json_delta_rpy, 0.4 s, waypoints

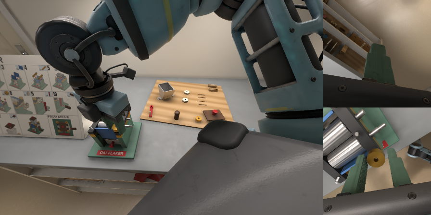R 415 -79 132, 0 -1 -100, -92 -39 0, 32. L 374 363 248, 0 0 -100, 26 97 0, 0. Base. Head -42 44. Camera 190 -54 387, 54 -48 -69, -67 -75 0

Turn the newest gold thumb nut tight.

{"right": {"position": {"x": 1.9, "y": -1.4, "z": -0.3}, "rotation": {"roll": 0.1, "pitch": 0.0, "yaw": 52.6}}, "left": {"position": {"x": 0.8, "y": -0.7, "z": -0.3}, "rotation": {"roll": -0.1, "pitch": -0.8, "yaw": -0.2}}, "base": {"forward": 0.1, "left": 0.3, "turn_left": 0.0}, "head": {"pan": -0.4, "tilt": 0.0}}
